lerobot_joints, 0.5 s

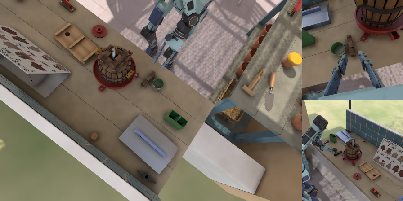R joints 7 47 45 135 52 -52 138, 468 197 98, 60 4 -80, 7 -100 0, 40. Torso joints 394. Base. Camera 944 368 1019, -29 -6 -96, -67 73 16
{"j1.pos": 7.0, "j2.pos": 47.5, "j3.pos": 45.2, "j4.pos": 135.4, "j5.pos": 51.9, "j6.pos": -51.8, "j7.pos": 138.2, "grip.pos": 29, "t1.pos": 393.7, "forward.pos": 0.0, "left.pos": 0.0, "turn_left.pos": 0.0}

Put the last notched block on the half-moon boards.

{"j1.pos": 6.8, "j2.pos": 49.2, "j3.pos": 44.3, "j4.pos": 134.3, "j5.pos": 50.5, "j6.pos": -51.9, "j7.pos": 138.4, "grip.pos": 29, "t1.pos": 393.7, "forward.pos": 0.0, "left.pos": 0.0, "turn_left.pos": 0.0}
